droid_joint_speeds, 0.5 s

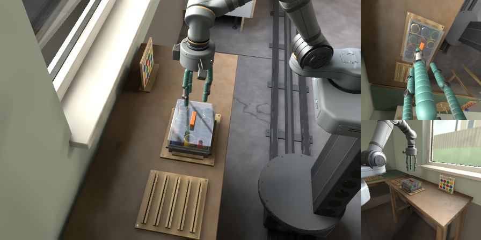R joints -6 -15 23 94 -15 72 29, 563 175 218, 1 8 -100, -50 -87 -7, 60. Torso joints 740. Base. Camera 473 953 1046, 11 -63 -77, -98 -18 1

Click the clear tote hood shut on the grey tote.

done
